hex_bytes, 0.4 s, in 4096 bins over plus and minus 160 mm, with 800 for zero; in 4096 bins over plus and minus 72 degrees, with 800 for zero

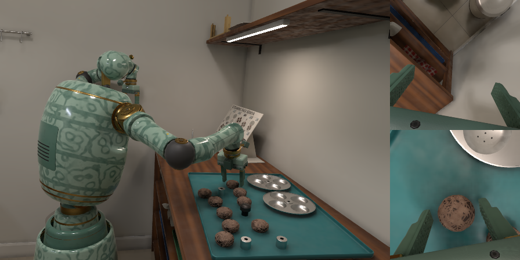R 181 417 1101, 14 97 21, 84 0 -55, 66. L -363 209 1661, 0 100 0, -73 0 69, 110. Base. Camera 450, 1 19 98, 100 -6 0

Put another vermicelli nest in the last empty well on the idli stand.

7FE80F80A8017FC8009AE800800800800800800000800800800
